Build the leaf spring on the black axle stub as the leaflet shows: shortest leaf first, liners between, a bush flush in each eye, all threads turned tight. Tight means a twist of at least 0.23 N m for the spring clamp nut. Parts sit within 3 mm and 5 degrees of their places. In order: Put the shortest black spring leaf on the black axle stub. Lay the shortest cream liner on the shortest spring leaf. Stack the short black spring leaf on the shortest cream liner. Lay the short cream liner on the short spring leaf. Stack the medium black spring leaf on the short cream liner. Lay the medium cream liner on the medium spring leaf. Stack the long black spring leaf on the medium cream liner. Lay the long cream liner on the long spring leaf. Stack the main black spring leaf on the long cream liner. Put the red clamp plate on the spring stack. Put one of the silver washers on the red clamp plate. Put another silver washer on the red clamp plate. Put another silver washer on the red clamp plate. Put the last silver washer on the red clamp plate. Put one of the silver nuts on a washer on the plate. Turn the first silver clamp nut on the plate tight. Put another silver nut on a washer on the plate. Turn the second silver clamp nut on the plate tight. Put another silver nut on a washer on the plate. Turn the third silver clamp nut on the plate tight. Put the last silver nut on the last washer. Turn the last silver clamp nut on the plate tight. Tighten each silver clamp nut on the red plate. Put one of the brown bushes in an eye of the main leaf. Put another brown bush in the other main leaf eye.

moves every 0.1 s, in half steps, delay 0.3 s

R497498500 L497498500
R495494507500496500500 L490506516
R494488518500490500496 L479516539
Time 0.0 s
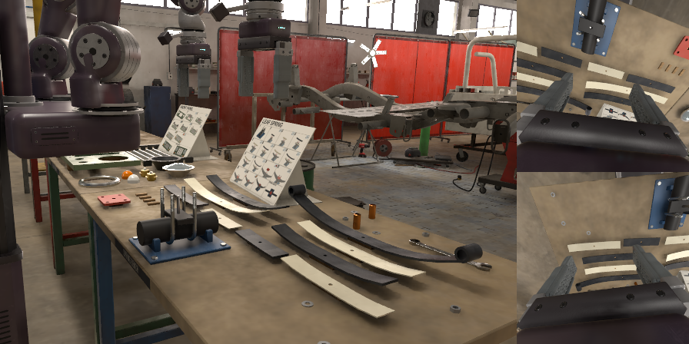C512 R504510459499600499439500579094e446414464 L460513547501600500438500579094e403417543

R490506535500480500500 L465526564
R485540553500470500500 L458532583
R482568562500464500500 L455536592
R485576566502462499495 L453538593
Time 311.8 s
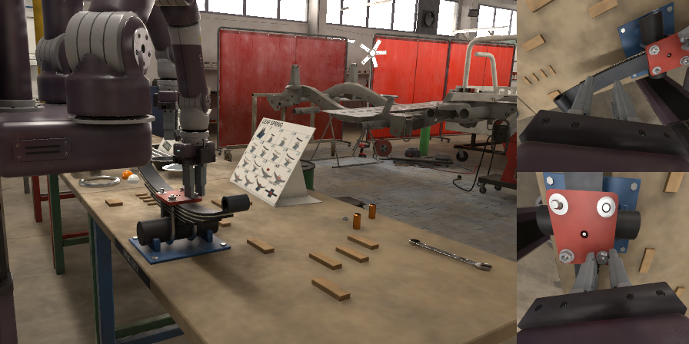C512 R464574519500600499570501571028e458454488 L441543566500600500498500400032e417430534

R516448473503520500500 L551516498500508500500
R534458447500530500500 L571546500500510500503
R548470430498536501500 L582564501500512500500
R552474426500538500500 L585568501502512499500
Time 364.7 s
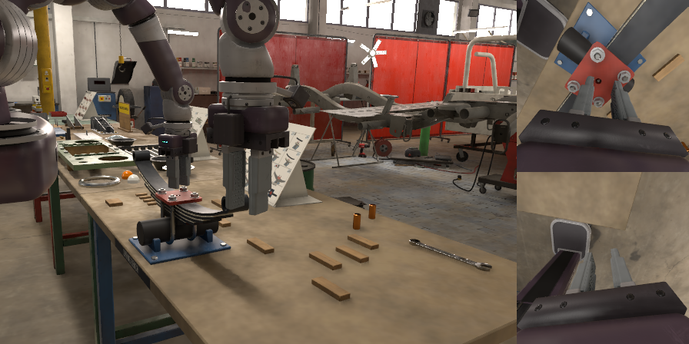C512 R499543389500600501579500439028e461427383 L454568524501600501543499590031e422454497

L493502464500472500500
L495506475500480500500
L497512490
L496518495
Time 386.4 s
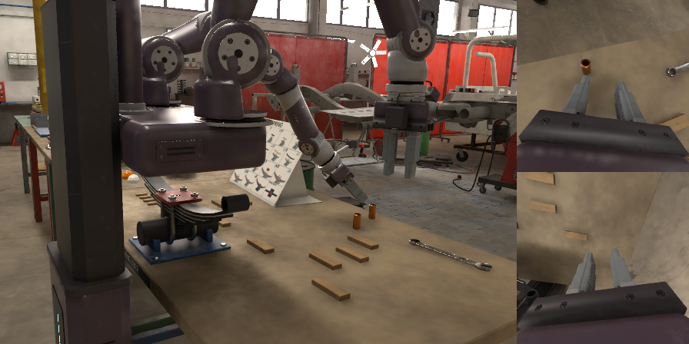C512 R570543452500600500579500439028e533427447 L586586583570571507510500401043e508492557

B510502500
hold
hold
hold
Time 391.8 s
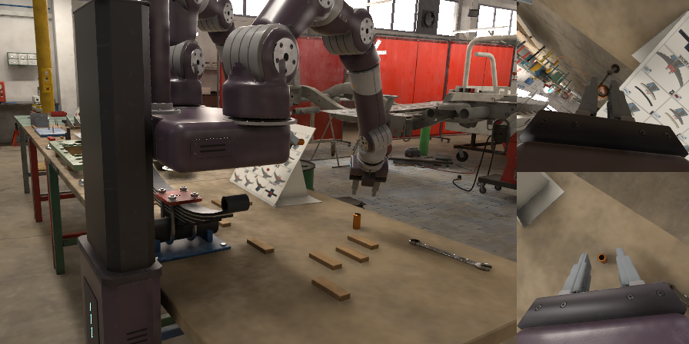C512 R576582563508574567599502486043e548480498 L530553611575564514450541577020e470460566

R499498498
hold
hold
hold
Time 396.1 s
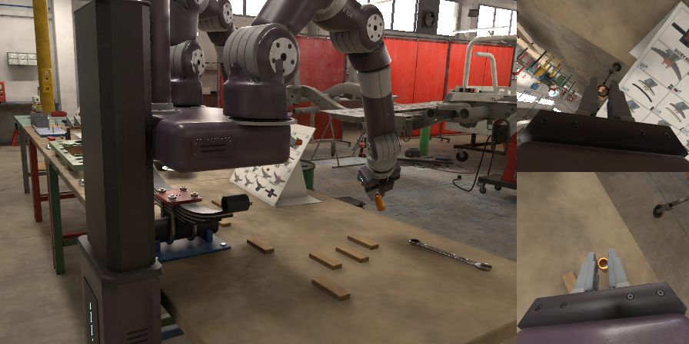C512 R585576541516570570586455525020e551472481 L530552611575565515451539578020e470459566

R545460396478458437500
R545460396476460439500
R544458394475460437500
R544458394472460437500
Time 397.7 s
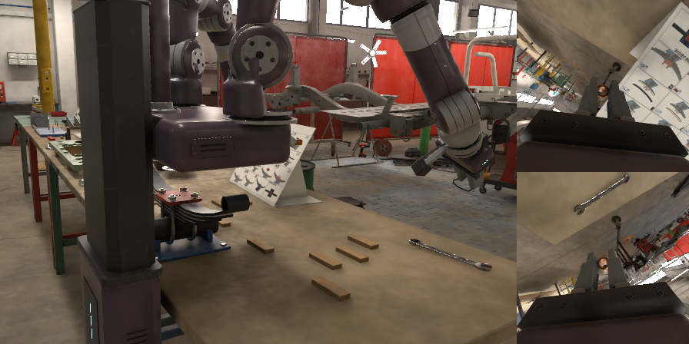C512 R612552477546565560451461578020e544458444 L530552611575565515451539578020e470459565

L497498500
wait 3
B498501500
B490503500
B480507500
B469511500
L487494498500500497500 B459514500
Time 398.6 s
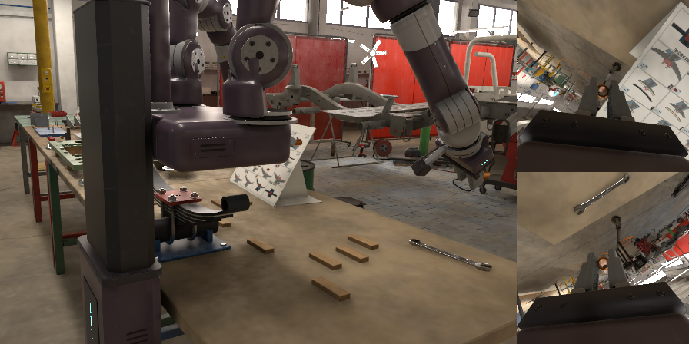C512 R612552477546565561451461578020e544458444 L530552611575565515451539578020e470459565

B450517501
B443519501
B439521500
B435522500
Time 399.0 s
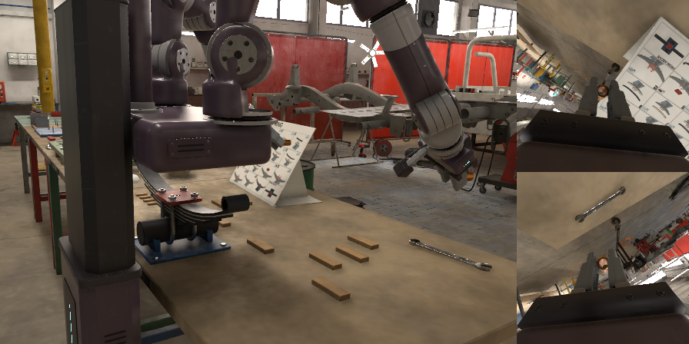C512 R600552474546565561451461578020e531458441 L518552608575565515451539578020e457459562

B434522500
B434522501
B437521500
B443519500
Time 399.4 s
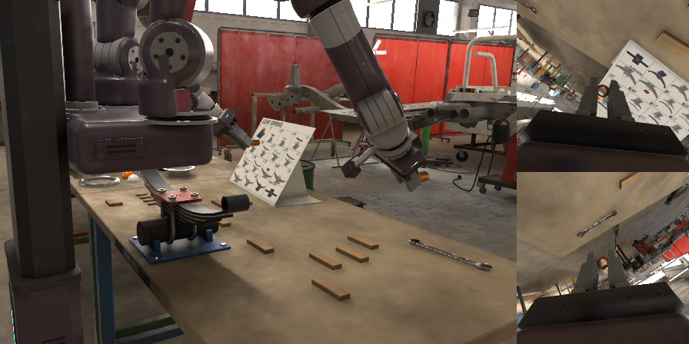C512 R571552468546565561451461578020e499458434 L488552602575564515451539578020e425459555

B449517500
R503500500 B458515501
L506500500 B467512500
B477508500
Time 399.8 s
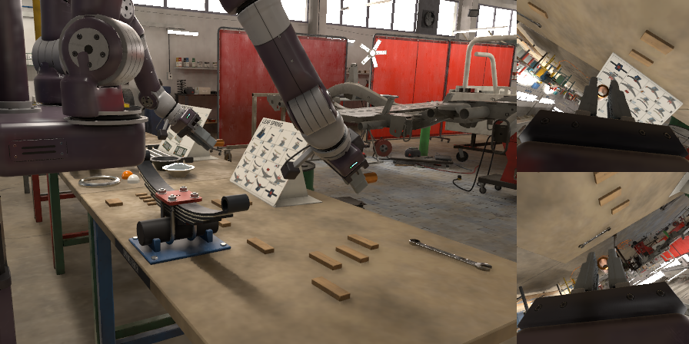C512 R547552462546565561451461578020e480458429 L464552596575564515451540578020e405459551

B488503500
hold
B500500500
B499501500
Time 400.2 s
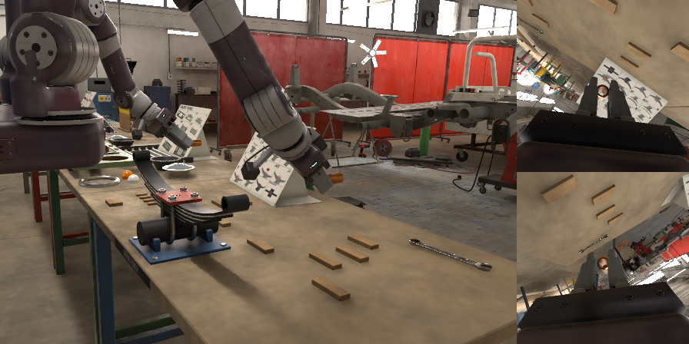C512 R531551459546565561451461578020e464458426 L449551593575564515451540578020e389459547

B497501500
B495502500
B495502500
B494502500
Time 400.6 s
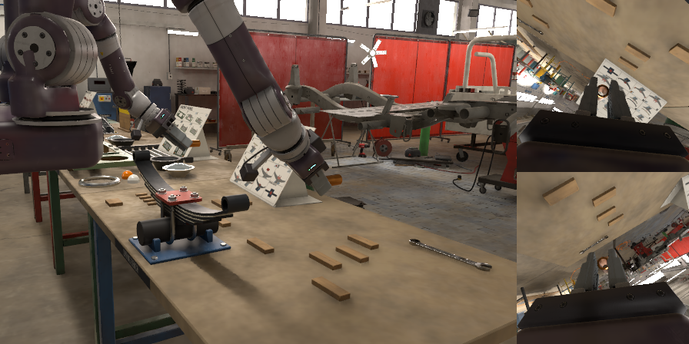C512 R532552459545565561451461578020e463458426 L450552593575565515451539578020e389459547

B493502500
B492503500
B492503500
B491503500
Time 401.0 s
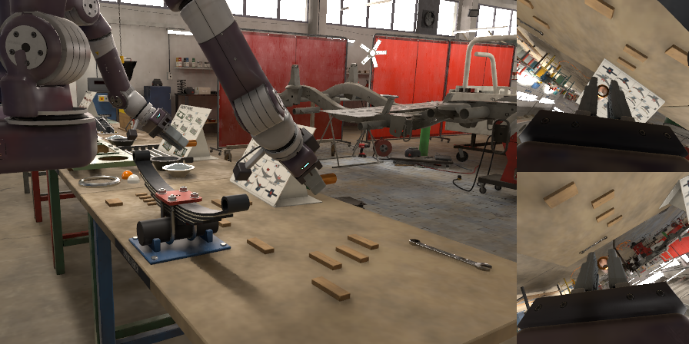C512 R529552458546565561451461578020e461458425 L446552592575564515451539578020e386459546

B491503500
B490503500
B490503500
B489504500
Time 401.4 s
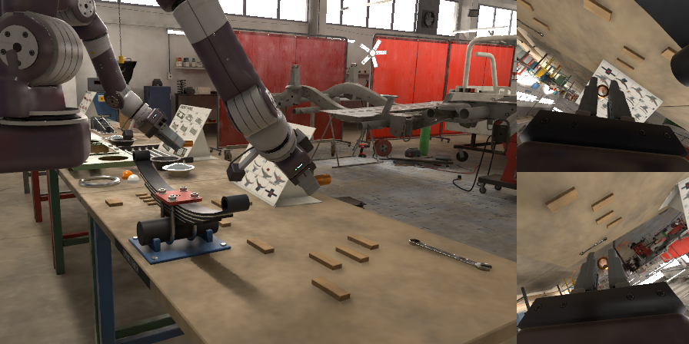C512 R525552458546565561451461578020e457458424 L443552591575564515451539578020e382459545

B489504500
B489504500
B490503500
B490503500
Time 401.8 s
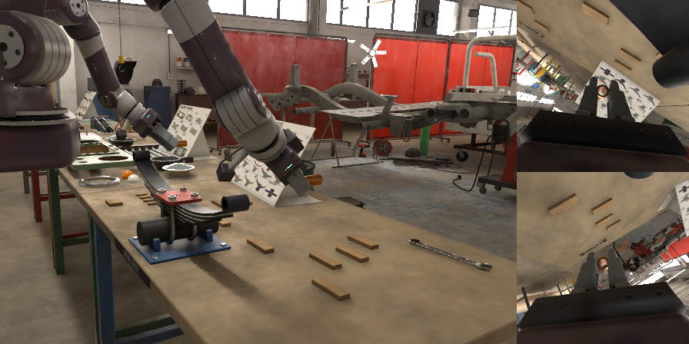C512 R522552457545565561451461578020e454458423 L439552590575564515451539578020e379459544

B490503500
B490504500
B491503500
B491503500
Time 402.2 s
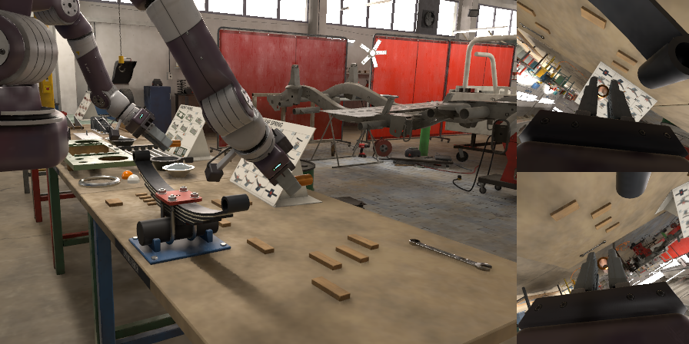C512 R517552456546565561451461578020e449458422 L434552589575564515451539578020e375459543

B492503501
B493503500
B493502500
B494502500
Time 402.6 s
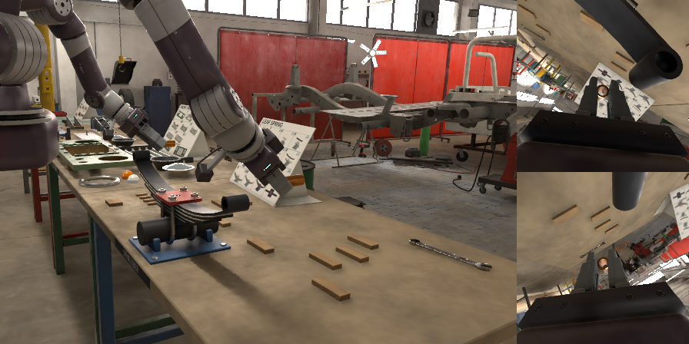C512 R513552455546565561451461578020e445458421 L430552588575564515451539578020e371459542

B495502500
B496501500
hold
B498500500
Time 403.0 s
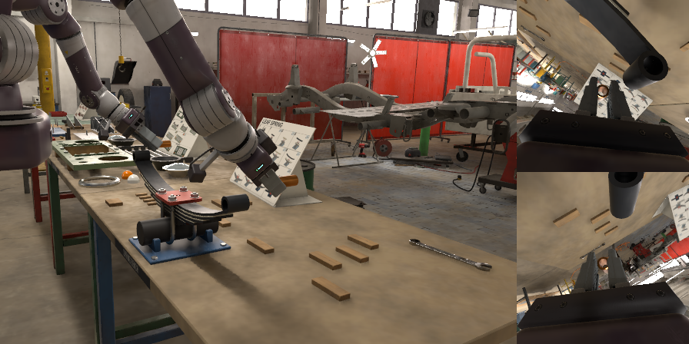C512 R510552454545565561451461578020e442458421 L427552587575564515451539578020e367459542

hold
hold
hold
B499501500
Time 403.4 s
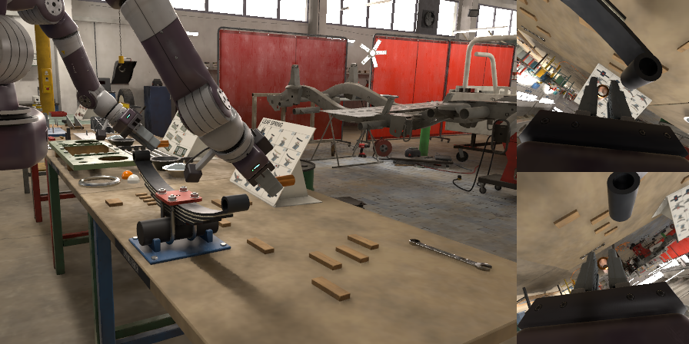C512 R509552454545565561451461578020e441458420 L426552587575564515451539578020e366459541

hold
B499501500
B498500500
B497501500
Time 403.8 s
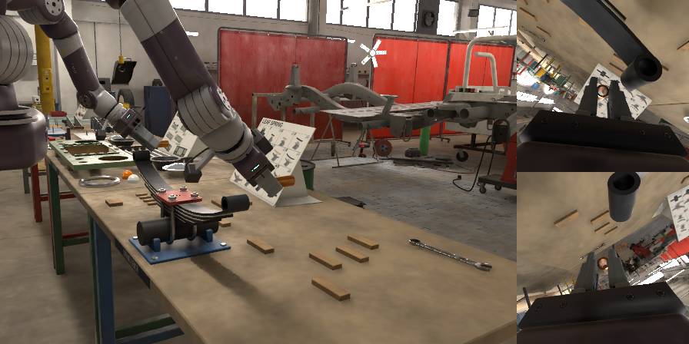C512 R509552454545565561451461578020e441458420 L426552587575564515451539578020e366459541

B497501500
B497501500
B497501500
B497501500
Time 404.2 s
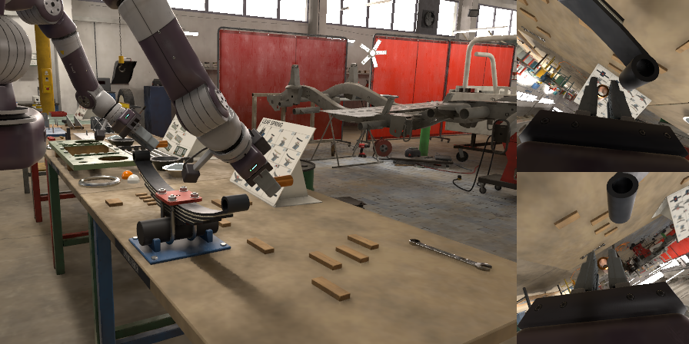C512 R508552454545565561451461578020e440458420 L425552587575564515451539578020e365459541

B496501500
B496501500
B496502500
B496502500
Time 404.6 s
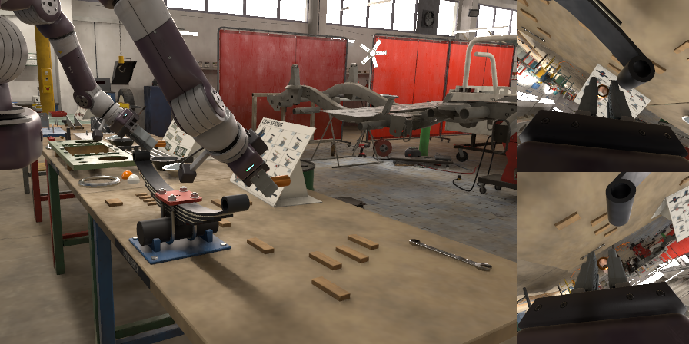C512 R506552453545565561451461578020e438458420 L424552587575564515451539578020e364459541

B495502500
B495501500
B495502500
B495502501
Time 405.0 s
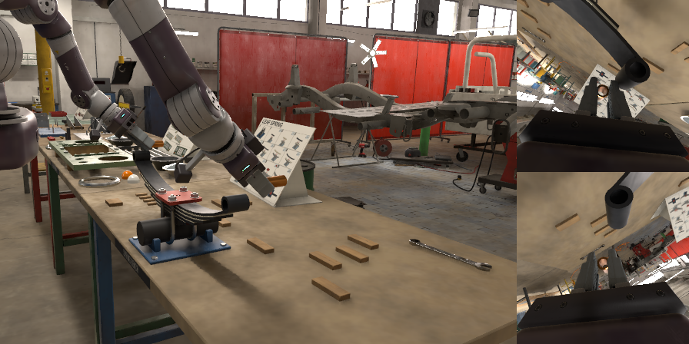C512 R505552453545565561451461578020e437458420 L422552586575564515451539578020e362459541

B494502501
B494501500
B495502500
B495502500
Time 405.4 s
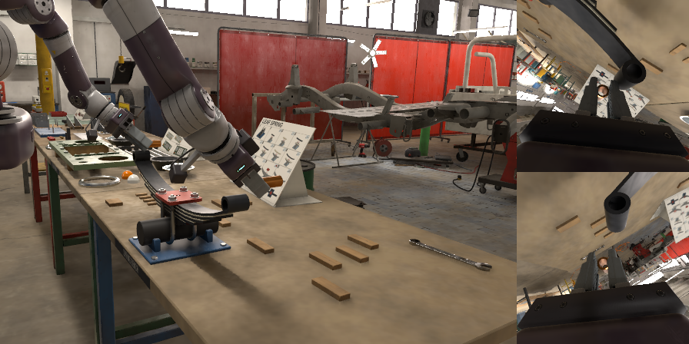C512 R503552452545565561451461578020e434458419 L420551585576564515451540578020e359459540

B495502500
B494502500
B494502500
B494502500
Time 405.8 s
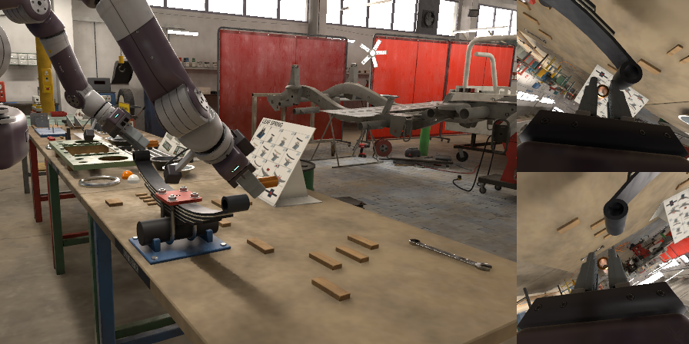C512 R500552451545565561451461578020e432458418 L419551585576563515452540578020e357459539

B495502500
B495502500
B495501500
B495501500
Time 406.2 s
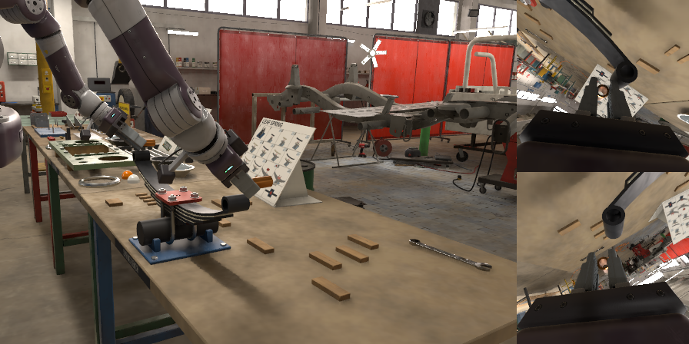C512 R498552451545565561451461578020e430458418 L416551584576563515452540578020e355459539

B496501501
B496502501
B496502500
B496502500
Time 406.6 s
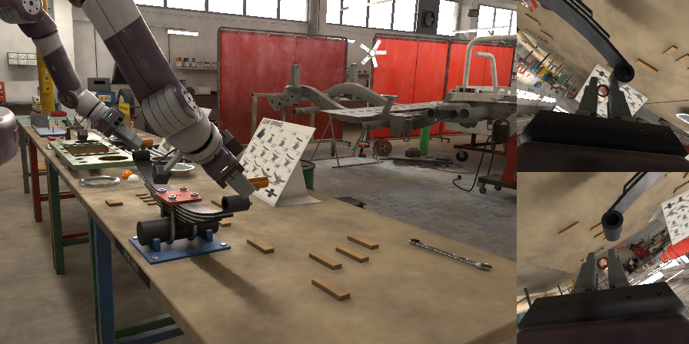C512 R496552450545565561451461578020e428458417 L414551584576563515452539578020e353459538

B496501500
B497501500
B497501499
B497501499
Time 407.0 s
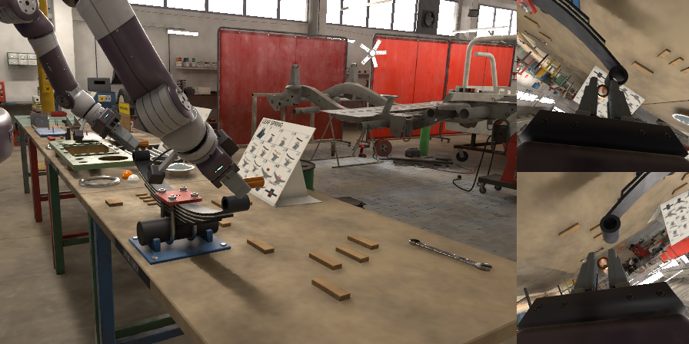C512 R494552451545565561451461578020e426458417 L411552584575564515451539577020e351459538

hold
B498500500
hold
B498501500
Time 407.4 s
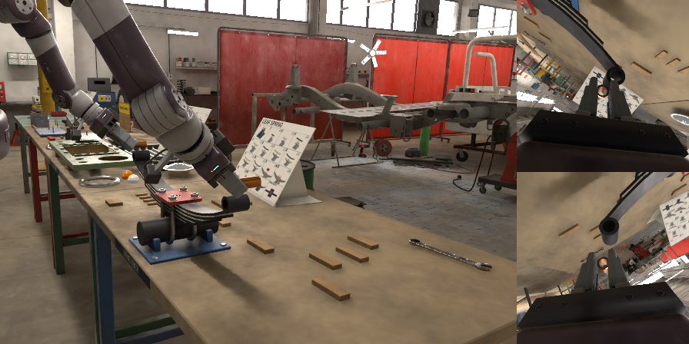C512 R493552450545565561451461578020e425458417 L410552583575564515451539578020e350459538

hold
hold
B499500500
B492503500
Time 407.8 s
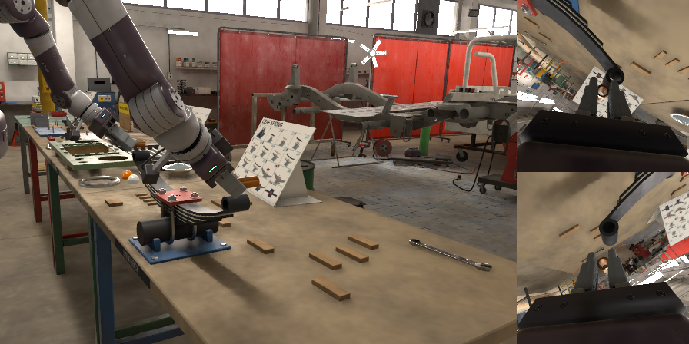C512 R492552450545565561451461578020e424458417 L409552583575564515451539578020e349459537

B479507500
B466511500
B462512501
B468511501
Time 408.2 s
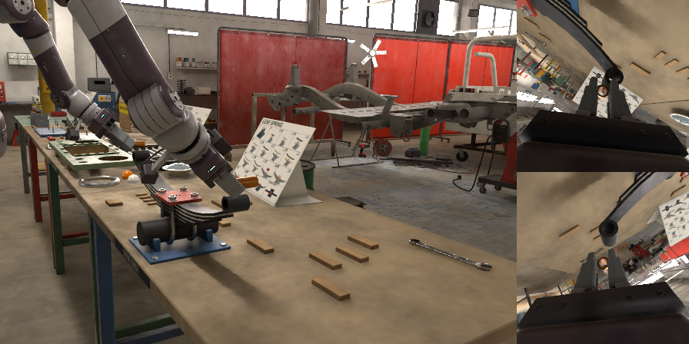C512 R491553450545565561451461578020e420458416 L408552583575565515450539578020e345459536

B483506500
hold
hold
hold
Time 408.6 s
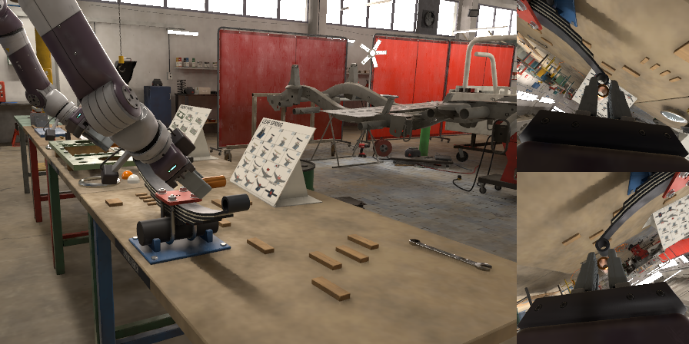C512 R475551446546565561451461578020e408458413 L392551579576564516451540578020e334459533

hold
hold
hold
hold
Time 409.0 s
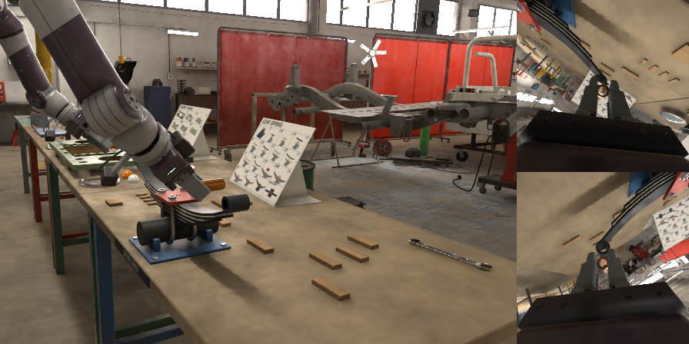C512 R477553447545565561451461578020e408458413 L394552580575565515450539577020e333459533

hold
hold
hold
hold
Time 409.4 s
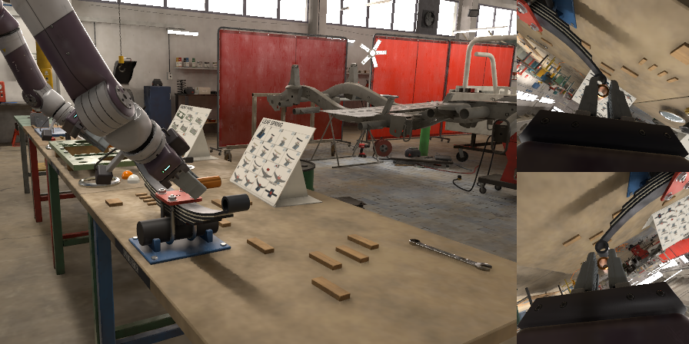C512 R475552446545565561451461578020e408458413 L392552579575564515451539578020e333459534

hold
hold
hold
hold
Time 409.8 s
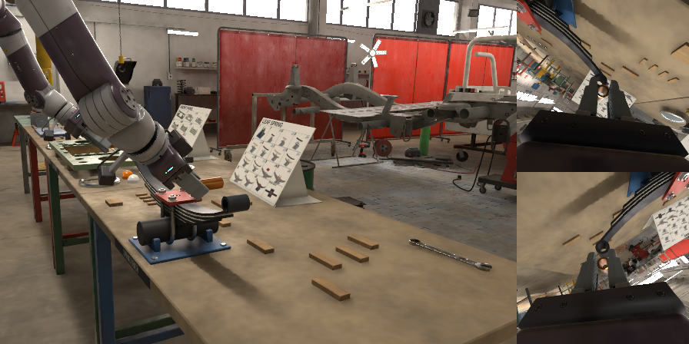C512 R476552446545565561451461578020e408458413 L393552579575564515451539578020e333459533

R498516507 L509514498
R499536514e522522507 L519528494
R500548518500502500500e528530511 L526538493500502500500e524526519
R500548518e525528510 L525538495e527522522
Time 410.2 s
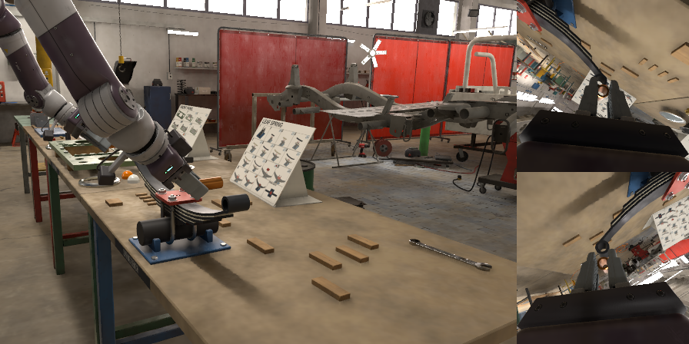C512 R476552446545565561451461578020e408458413 L393552579575564515451539578020e333459534

R503536516e515516505 L520526499e519520513
R505526515 L515512503
R506512510 L511502504
R509502508 L510498505
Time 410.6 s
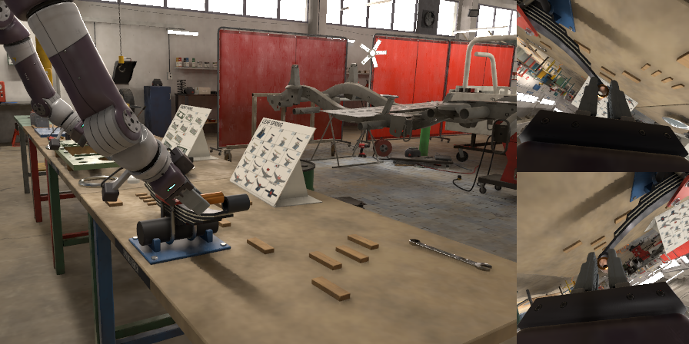C512 R476562450545566560452461578020e414465415 L399560579575565514451539578020e338465537

R511498507 L511498507
R515498508 L512498508
R520500511 L518500511
R520500511 L519498513
